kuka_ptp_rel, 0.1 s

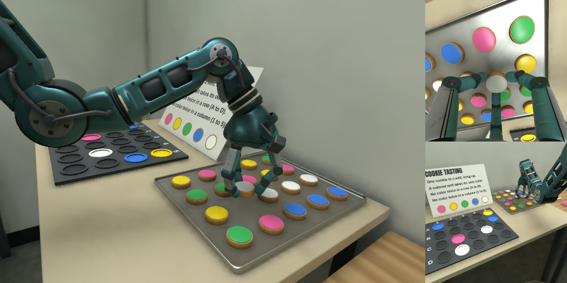R joints 25 25 92 -20 -81 -152, 503 -240 52, 0 0 -100, -55 83 0, 40, tips 0 -28 152, 25 14 152, -25 14 152. Torso joints 710. Base. Camera 140 -502 296, 67 66 -33, 72 -70 5

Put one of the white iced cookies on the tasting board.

PTP_REL {A1 -1.65, A2 -1.62, A3 3.47, A4 0.40, A5 -1.55, A6 -1.15}
GRIP(25.5)
